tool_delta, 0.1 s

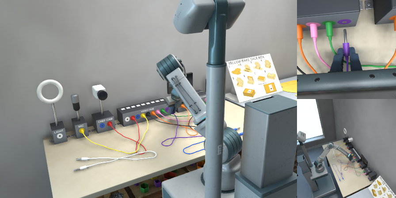R 106 647 1485, -18 90 39, 91 0 42, 13. Base. Camera 703, -2 35 94, 100 6 0

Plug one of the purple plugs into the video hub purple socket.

R508501504500500500488 B500500500
